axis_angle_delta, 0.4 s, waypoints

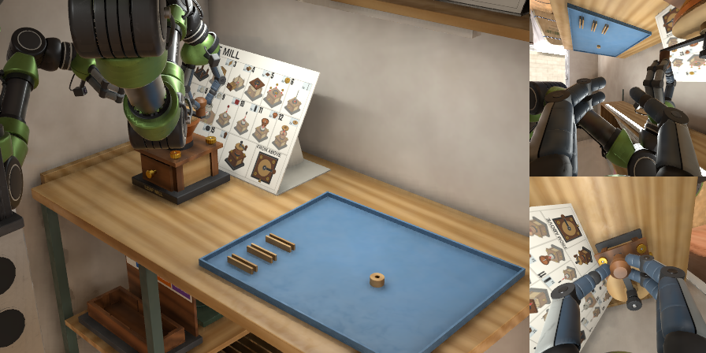R 562 183 235, -3 3 -100, -97 22 4, 19, tips 0 -17 144, 12 19 146, -12 20 146. L 415 231 292, 37 -83 -41, 92 38 6, 33, tips 0 26 146, 12 -25 146, -12 -25 146. Base. Camera -565 -1135 880, 64 64 -44, 70 -72 -3

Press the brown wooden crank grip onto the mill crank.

right position: -0.1 0.4 0.3; rotation: -0.99 -0.14 0.03 2.3; gripper: 0.4; thumb: 0.0 2.4 -1.1; index: 0.0 -2.0 -0.8; middle: 0.0 -2.1 -0.8
left position: 0.0 -0.1 0.0; gripper: 3.4; thumb: 0.0 0.1 0.0; index: 0.0 0.0 0.0
base: 0.0 0.0 0.0
